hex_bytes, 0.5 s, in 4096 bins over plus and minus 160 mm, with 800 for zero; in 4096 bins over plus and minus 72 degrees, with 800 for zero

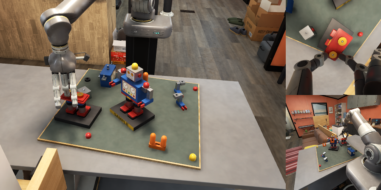R -286 587 798, 0 100 0, 22 0 -98, 33, tips 0 -29 176, 30 122 159, 0 27 178, -30 121 160. Base. Camera 752, 3 60 80, 100 -5 0

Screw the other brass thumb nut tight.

8077F082B7FF7FC16EC868008008008008008008008008008008157EE800800800
